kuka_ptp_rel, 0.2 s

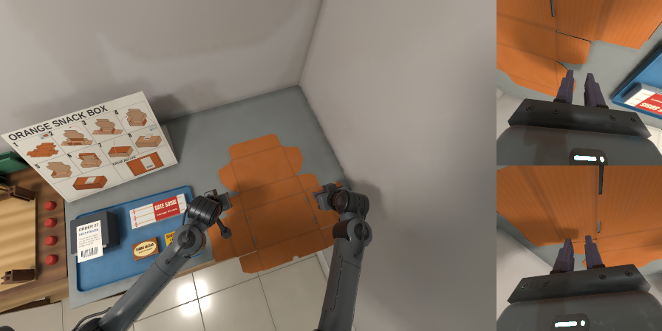R joints -1 -11 12 90 -14 -68 -31, 491 -192 43, 35 20 -92, -50 87 0, 24. L joints -14 10 -25 107 16 -69 41, 391 145 63, 38 -3 -92, -46 86 -22, 24. Torso joints 596. Base. Head 12 68. Camera 215 12 883, 37 8 -93, 21 -98 0

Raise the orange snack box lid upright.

R: PTP_REL {A1 -6.84, A2 0.41, A3 -0.50, A4 5.79, A5 -7.16, A6 3.19, A7 6.59}
L: PTP_REL {A1 -1.97, A2 -12.23, A3 18.89, A4 -1.20, A5 -23.34, A6 5.47, A7 0.38}
SET_torso({t1 0.8})
